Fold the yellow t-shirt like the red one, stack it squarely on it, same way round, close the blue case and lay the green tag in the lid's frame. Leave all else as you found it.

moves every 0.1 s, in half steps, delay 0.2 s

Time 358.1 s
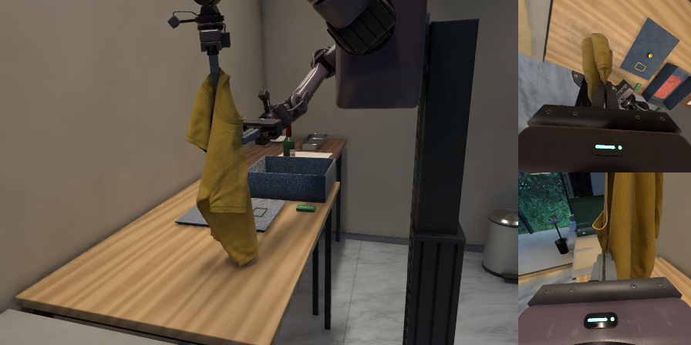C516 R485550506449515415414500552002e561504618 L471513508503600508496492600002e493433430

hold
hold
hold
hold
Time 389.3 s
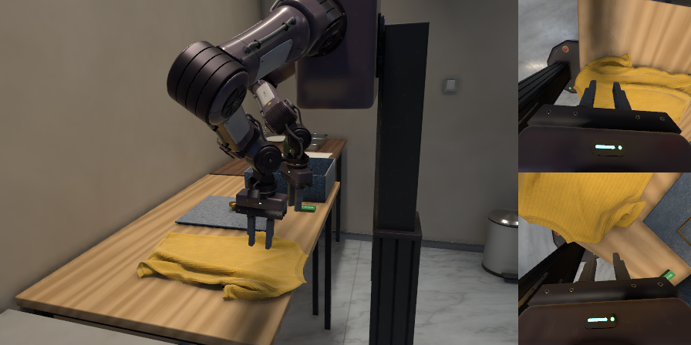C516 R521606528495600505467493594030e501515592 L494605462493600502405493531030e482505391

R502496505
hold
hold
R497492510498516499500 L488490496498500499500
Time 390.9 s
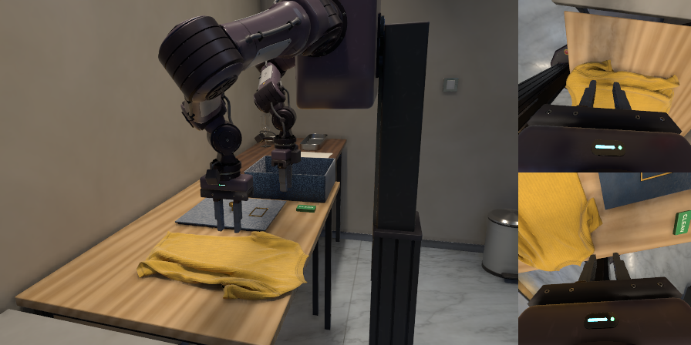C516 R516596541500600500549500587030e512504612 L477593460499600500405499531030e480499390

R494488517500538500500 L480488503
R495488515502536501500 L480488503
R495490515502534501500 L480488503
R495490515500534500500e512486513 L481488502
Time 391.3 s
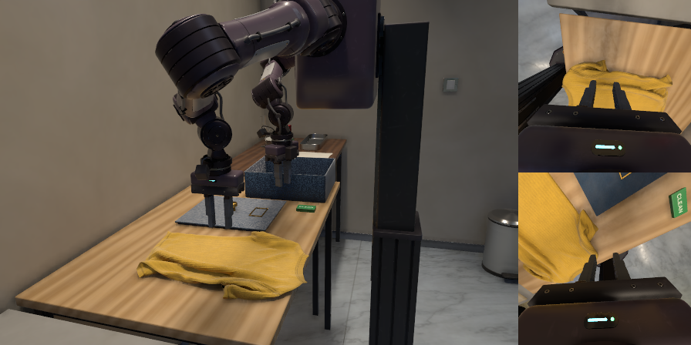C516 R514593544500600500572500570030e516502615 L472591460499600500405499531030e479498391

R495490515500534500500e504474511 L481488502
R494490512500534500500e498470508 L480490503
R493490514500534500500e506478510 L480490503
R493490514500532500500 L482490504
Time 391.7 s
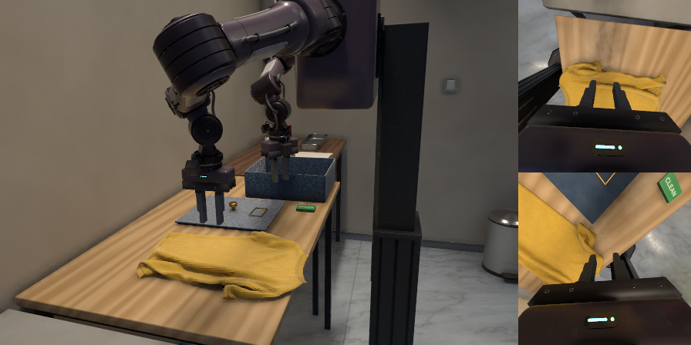C516 R512591547500600500587500549030e517497617 L467588461499600500405499531030e478497392

R495492513500530500500 L482490504
R495492513500530500500 L482492504
R495492513500530500500 L482492504
R494492512500530500500 L485492504
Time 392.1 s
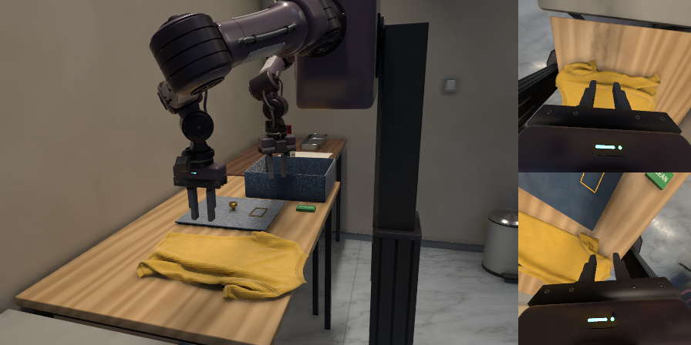C516 R510589550500600500597500526030e520496619 L463586461499600500405499531030e477497393

R494494512500528500500 L485494504
R495494511500526500500 L484494505e486492511
R495494511500526500500 L484494505e485490512
R495494511500526500500 L487494504e488492510
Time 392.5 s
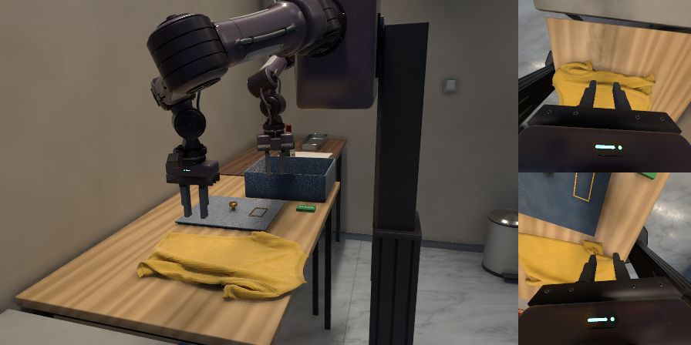C516 R508588553500600500600500504030e523495621 L459585462500600500405499531030e475496394

R495494511500524500500 L487494504e488492510
R495496509500522500500 L487494504e487492512
R497496510500522500500 L487494504500500500500e488494510
R497496510502522501500 L488496505e488494510
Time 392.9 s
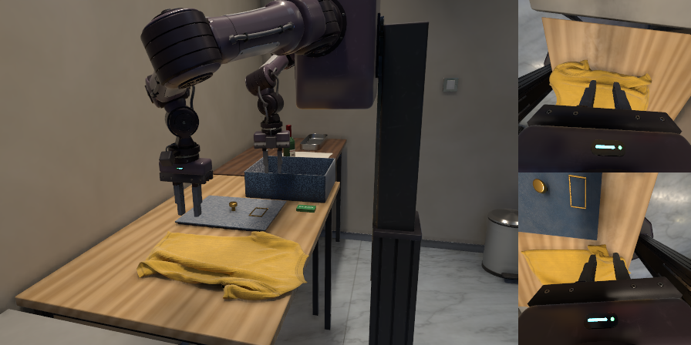C516 R507587555500600500599500485030e525494623 L455584463499600500405499531030e473494396

R496496507501520503500 L491496504e490496511
R498496504499512502500 L495496502e494494504
Le496498504
hold
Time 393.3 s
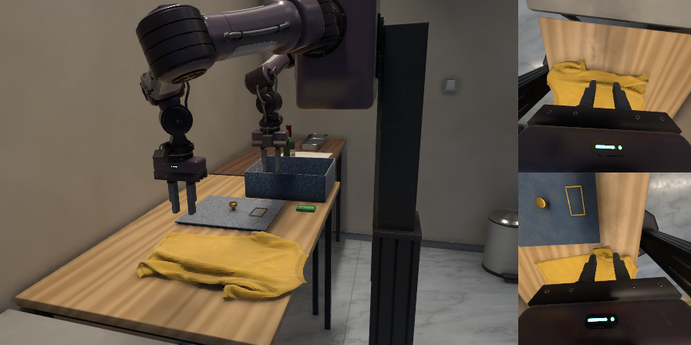C516 R505586557500600500595500470030e527494623 L452583464500600500405500531030e471493397

hold
R502502496500490500510 L507508499500500500510
R499504493500482500500 L513514497
R500504491500478500500 L515518496
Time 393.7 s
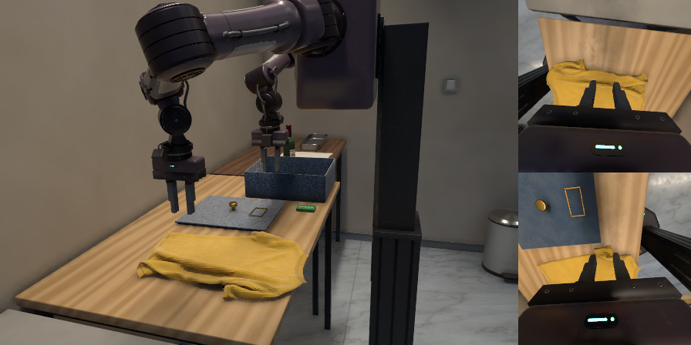C516 R505586557500600500595500470030e527494623 L452583464500600500405500531030e471493397

R501504489500476500500 L517520497
R501506489500474500500e481498488 L519520498
R499510488500472500500 L518522496
R499512488500468500500 L520524497
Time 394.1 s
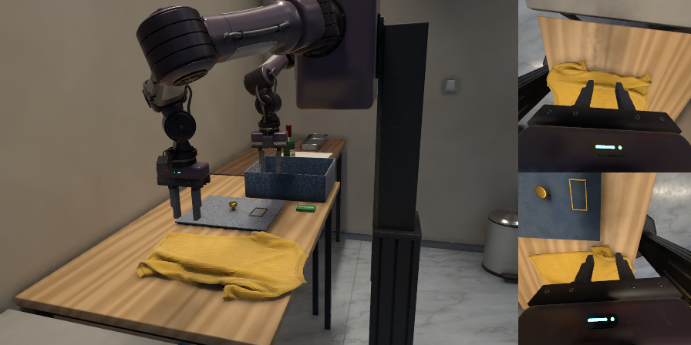C516 R505587555500600500599500487040e523494622 L455588464500600500405500531040e472495396

R501514489500468500500 L520526497
R499516488500468500500 L519526498
R499520488500466500500 L520528497
R499522488500464500500 L521530497
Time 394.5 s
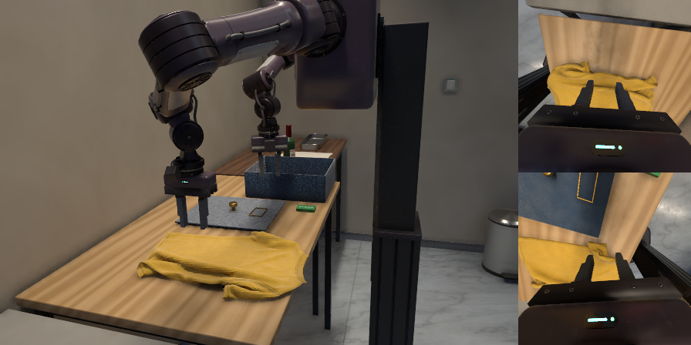C516 R504590552500600500599500511040e520496619 L459594463500600500405500531040e473497396

R499524488500464500500 L521530497
R500526487500464500500 L520530497
R500528487499462502500 L520532497
R499530488499462502500e483508485 L521532497
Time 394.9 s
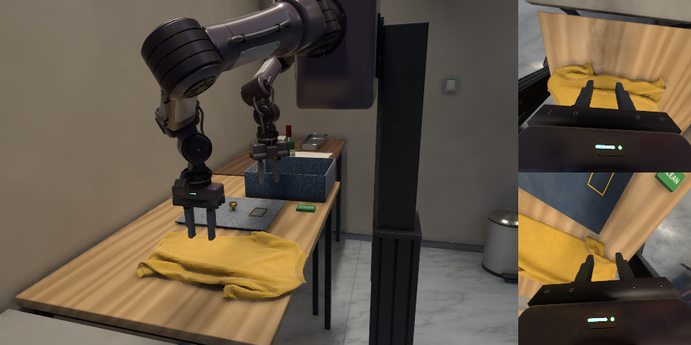C516 R503595550501600500593499538040e516499616 L463601462500600500405500531040e473499396

R499532488500464500500 L521532499500502500500
R499532488500464500500 L519532498
R501532489500464500500 L517532497
R500532491499464502500 L518530500
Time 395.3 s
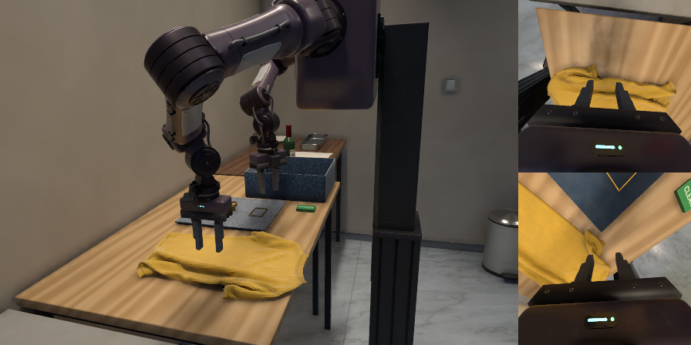C516 R503602547501600500578499563040e512501612 L467608462500600500405500531040e474503397

R501532489499466502500 L518528500
R500532491500466500500 L516528499
R500536491500468500500 L516528499
R500538491500470500500 L513528500
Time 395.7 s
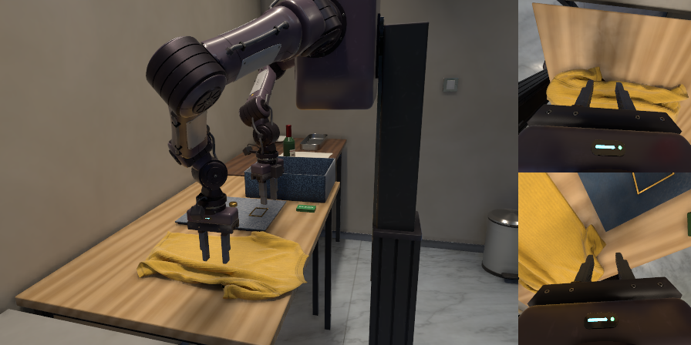C516 R502610544500600500558500581040e509505609 L470615461500600500405500531040e474506398

R501538494500472500500 L512526499
R503538495499474502500e488510480 L512524499e495508511
R501538494499476502500 L513522502
R501536494500476500500 L511520501
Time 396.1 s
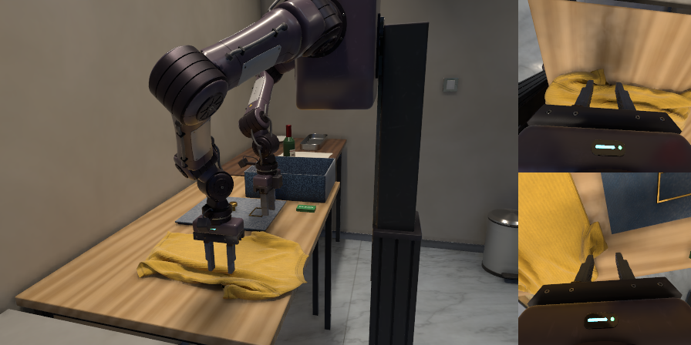C516 R502619543501600501538499592040e507508604 L472622461500600500405500531040e474508399

R502530496500480500500e501520489 L510518498
R501516498500488500500e507516499 L506510501
R502504501e504506502
Re501500503
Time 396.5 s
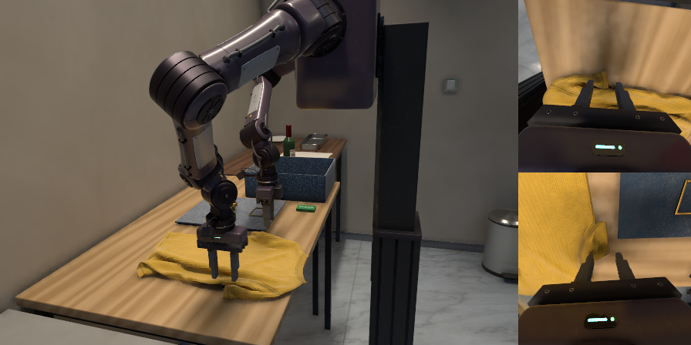C516 R502626541501600501523499597040e506512601 L474626461500600500405500531040e474510401

hold
hold
hold
hold
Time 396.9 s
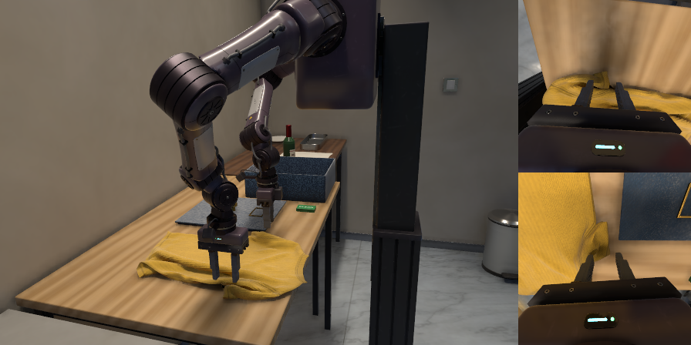C516 R502626541501600501522499598040e506512602 L474626461500600500405500531040e474510400

L502498501
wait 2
R503508499 L502508501
R503518499499500502500 L504516502
R503522499 L505522503500498500500
R500524500e511518501 L505524503
R502526501e515524501 L505526503
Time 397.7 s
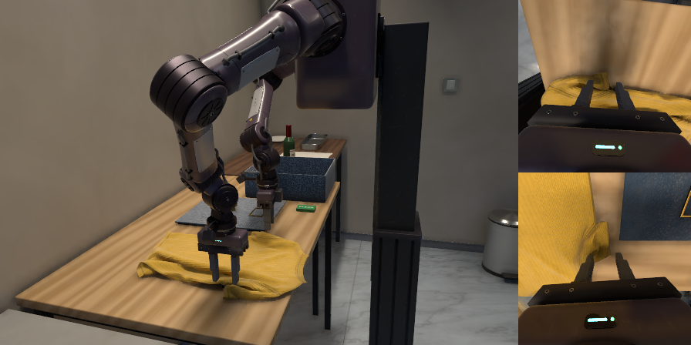C516 R502629541500600501522499598040e507514601 L474629461500600500405500531040e473512402

R502528501497502501500e514522498 L505526503
R503524499e508516497 L505524503
R503518499e504512496 L505518503
R502510501 L504510502
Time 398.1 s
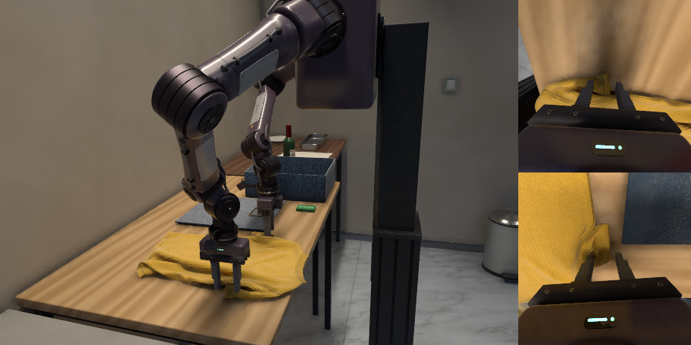C516 R502635541500600500523500597040e509519600 L475635462500600500405500531040e473515404

hold
hold
hold
R502500501
